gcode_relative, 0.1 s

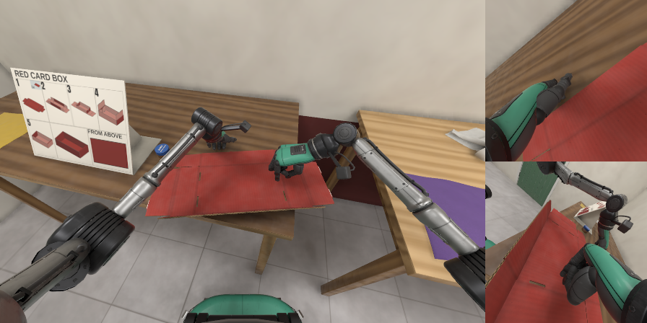R 470 -112 847, 2 18 -98, 11 98 19, 0, tips 21 44 80, 17 48 124, 6 43 75, -10 40 66, -23 39 60. L 599 79 811, -15 0 -99, -99 -2 15, 0, tips 65 -96 79, 23 -80 105, 5 -85 111, -13 -79 106, -33 -93 108. Base. Head 0 42. Camera 132 0 1306, 66 0 -75, 0 -100 0

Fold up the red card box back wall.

T1 G91 G1 X2.3 Y-20.0 Z-2.6 A-0.8 B0.2 C0.2 S0.0
T2 G91 G1 X1.4 Y0.8 Z0.7 A0.0 B0.0 C0.4 S0.0
